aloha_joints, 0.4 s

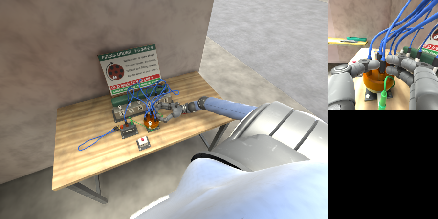R joints -7 56 -17 90 -30 51 116, 629 -388 127, 43 90 0, 90 -43 4, 13, tips 0 -19 158, 15 15 160, -15 18 160. Torso joints 937. Base. Head -38 50. Camera 114 -58 898, 51 -40 -77, -62 -78 0
[-0.117, 0.985, -0.302, 1.569, -0.516, 0.888, 2.028, 0.09, 0.000, -0.019, 0.158, 0.015, 0.015, 0.160, -0.015, 0.018, 0.160, 0.937, 0.000, 0.000, 0.000, -0.669, 0.869]

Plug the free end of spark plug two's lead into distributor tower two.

[-0.128, 0.989, -0.286, 1.593, -0.527, 0.855, 2.067, 0.14, 0.000, -0.023, 0.158, 0.015, 0.021, 0.160, -0.015, 0.021, 0.160, 0.938, 0.000, 0.000, 0.000, -0.669, 0.869]
